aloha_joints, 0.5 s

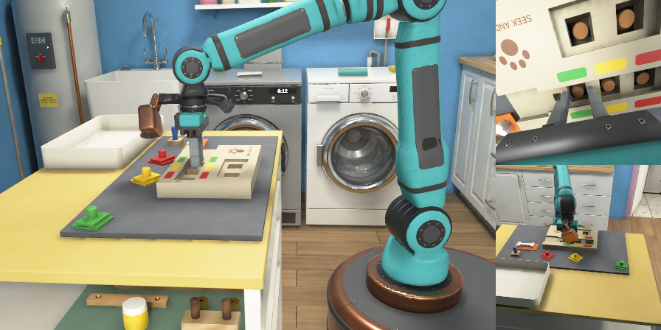R joints -13 1 109 0 71 15, 635 131 47, 0 0 -100, 4 100 0, 34. Camera 434 1238 385, 7 -95 -30, -100 -6 -3
[-0.225, 0.017, 1.895, -0.003, 1.231, 0.265, 0.31]

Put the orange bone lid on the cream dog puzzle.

[-0.218, 0.004, 1.860, -0.007, 1.272, 0.294, 0.31]
